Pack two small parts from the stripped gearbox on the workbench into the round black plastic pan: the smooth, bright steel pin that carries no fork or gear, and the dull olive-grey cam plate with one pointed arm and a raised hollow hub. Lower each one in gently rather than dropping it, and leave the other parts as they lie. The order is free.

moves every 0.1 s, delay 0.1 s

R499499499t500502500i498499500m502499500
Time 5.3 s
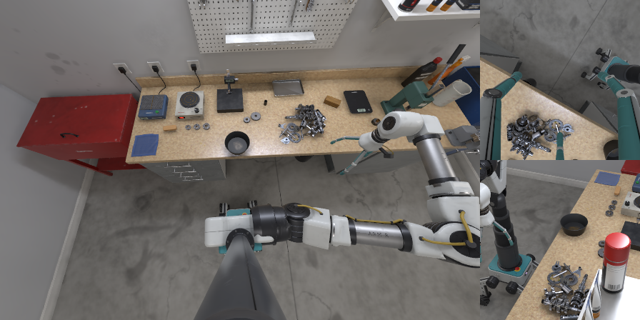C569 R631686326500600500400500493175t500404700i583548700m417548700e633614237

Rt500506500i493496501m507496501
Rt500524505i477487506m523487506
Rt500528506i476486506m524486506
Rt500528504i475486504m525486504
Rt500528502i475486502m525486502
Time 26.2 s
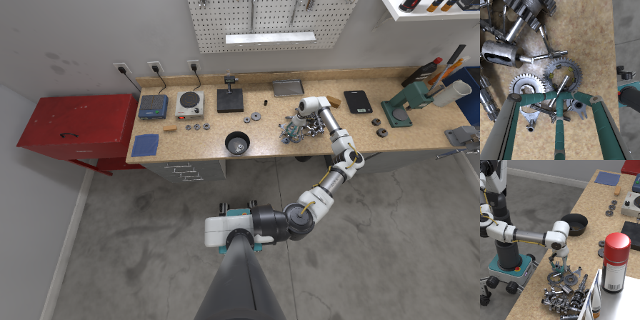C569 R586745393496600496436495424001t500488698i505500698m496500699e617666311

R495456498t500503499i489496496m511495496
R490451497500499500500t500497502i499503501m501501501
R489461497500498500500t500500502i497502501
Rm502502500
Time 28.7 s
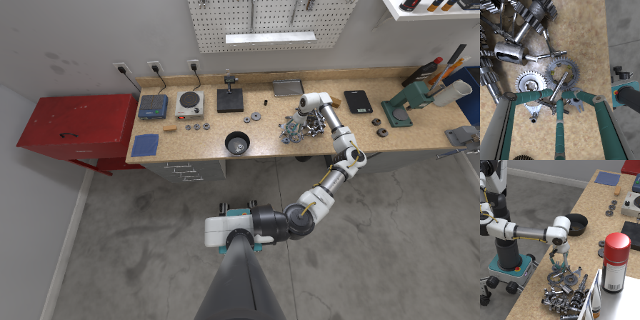C569 R585741394497600496436495424018t500476699i509505699m490505700e616664312

R499517498
R499515498
hold
hold
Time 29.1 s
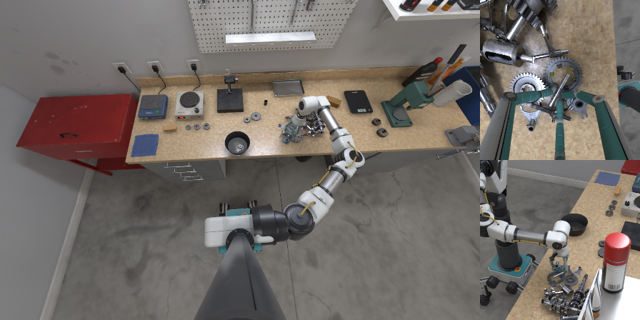C569 R585747394497600496436494424018t500476699i509505699m490506700e616666312

R499501499
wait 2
Rt500502500i498499500m503499500
Rt500504500i496498500m504497500
Rt500504500i496498500m504497500
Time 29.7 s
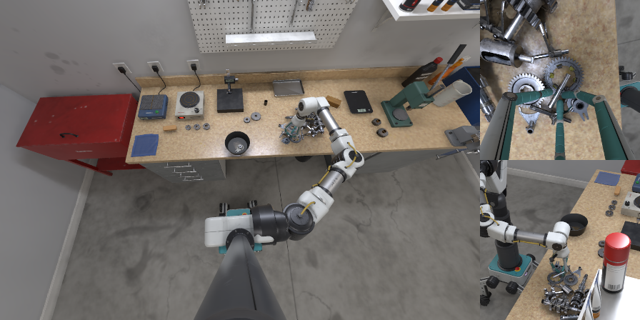C569 R586747394497600496436495424015t500477699i508505699m492505700e616667312

Rt500504500i496497500m504497500
Rt500504500i496497500m504498500
Rt500502499i496498498m505498498
Rt500509497i488493494m513493494
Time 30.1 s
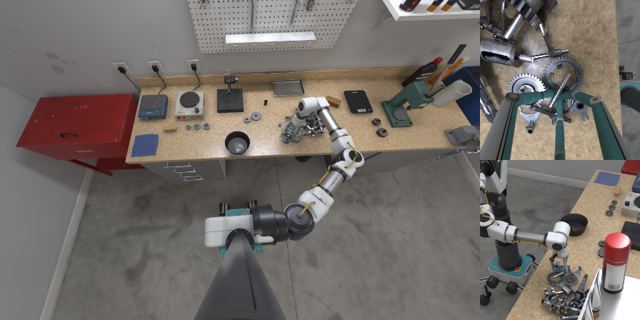C569 R586747394497600496436495424008t500480700i505503700m495503700e616667312

Rt500515494i480489489m520489489
Rt500517494i478488488m522488488
Ri478488489m522488489
hold
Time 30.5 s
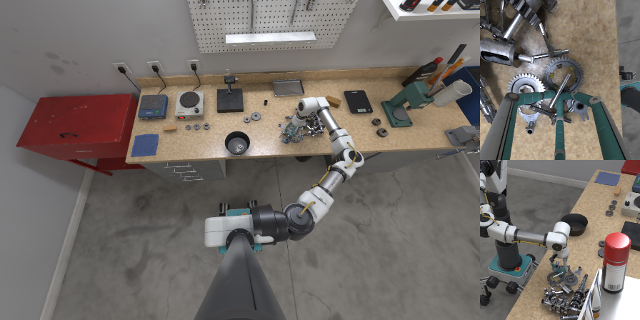C569 R585748394497600496436495424005t500482698i504502699m496502699e616667312

hold
R499490499
R499481499
R499471499
R498465498
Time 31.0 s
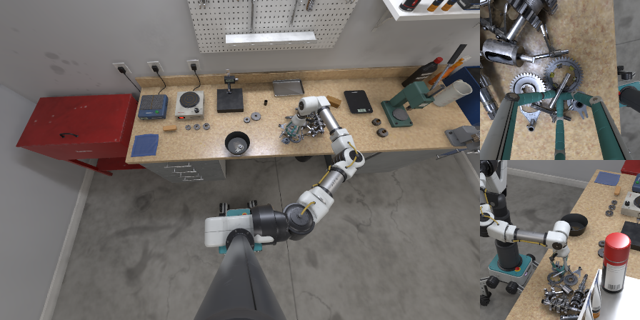C569 R585744394497600496436495424005t500482698i504502699m496502699e616665312

R496455498
R490448497500499499500
R475453494500493498500
R458465491500486497500
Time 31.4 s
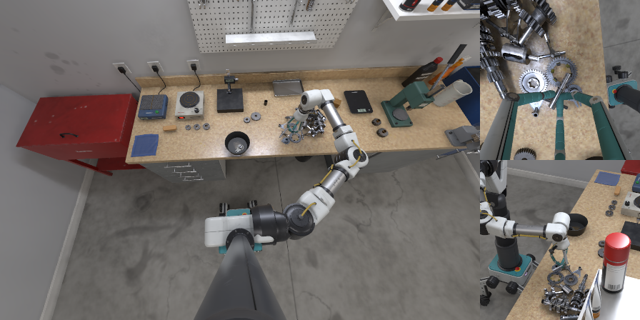C569 R583730393497600496437495423005t500482698i504502699m496502699e616661312

R442480488499480495500
R433490487499477495500
R428495486499476494500
R426497485499476495500
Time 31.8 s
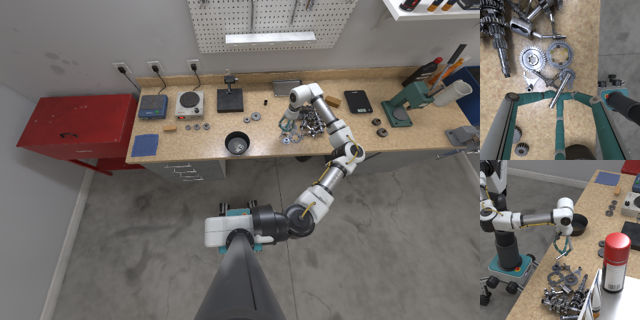C569 R565725390503600495455497411005t500482698i504502699m496502699e611659318

R426498484499476495500e469497527
R426498484499476495500e465497528
R426498484499475495500
R426498484499475495500
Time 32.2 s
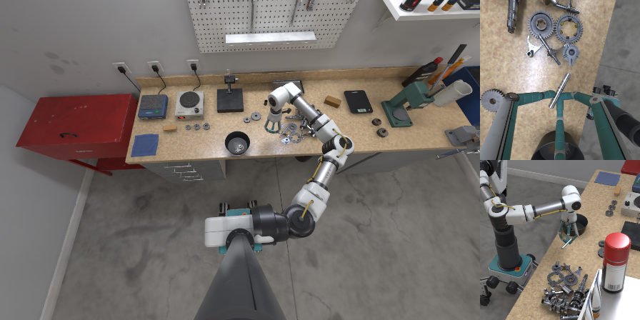C569 R544725385510599496479498402005t500483698i504502699m496502699e600659327

R426498484500476495500
R426498485500476495500
R426498485500476495500
R426498484499476494500e443488525
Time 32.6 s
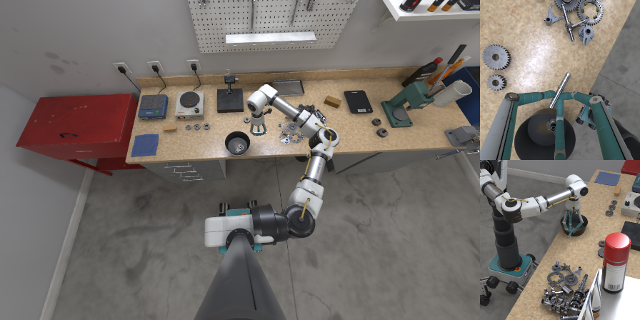C569 R522725381516599499505498400005t500483698i504502699m496502699e586658336

R426498484499475494500e440484523
R427498484500476494500
R432499485500477495500
R440501486500479496500
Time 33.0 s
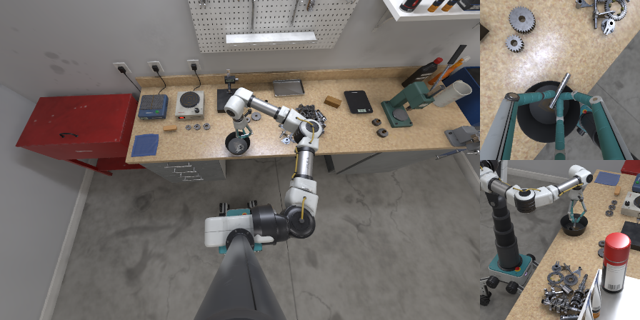C569 R501725377522597503530496405005t500483698i504502699m496502699e567654342

R456507490500485497500
R472511493500491499500
R486511496
hold
